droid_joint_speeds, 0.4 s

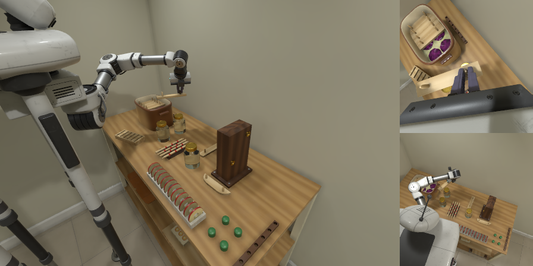R joints -50 109 83 106 97 104 -110, 761 48 1095, 25 43 -87, 83 -55 -4, 9. Torso joints 666. Base. Camera 73 -778 1456, 61 60 -53, 68 -73 -4

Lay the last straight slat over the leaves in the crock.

[-0.34, -0.04, 0.19, -0.15, 0.25, -0.11, 0.00, 1.00, 0.000, 0.000, 0.000, 0.000]
